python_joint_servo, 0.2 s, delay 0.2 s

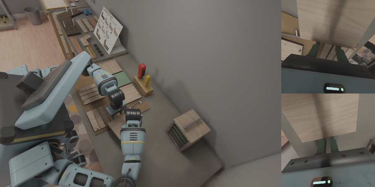R joints 130 52 -87 112 95 -97 -39, 488 -254 105, 1 -2 -100, 99 16 1, 14. L joints 133 -5 -89 80 98 -92 4, 464 -107 104, 0 2 -100, -99 -16 0, 51. Torso joints 297. Base. Camera 279 -520 944, 39 46 -79, 84 -53 11
right.servo_j([2.270, 0.916, -1.510, 1.951, 1.663, -1.696, -0.685])
right.gripper.move(0.014)
left.servo_j([2.315, -0.089, -1.561, 1.388, 1.718, -1.612, 0.070])
left.gripper.move(0.051)
torso.move(0.297)
base.move(0.000, 0.000, 0.000)

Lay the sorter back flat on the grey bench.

right.servo_j([2.267, 0.909, -1.505, 1.953, 1.678, -1.684, -0.681])
left.servo_j([2.315, -0.095, -1.555, 1.382, 1.713, -1.595, 0.075])
left.gripper.move(0.050)
base.move(0.003, -0.016, 0.001)
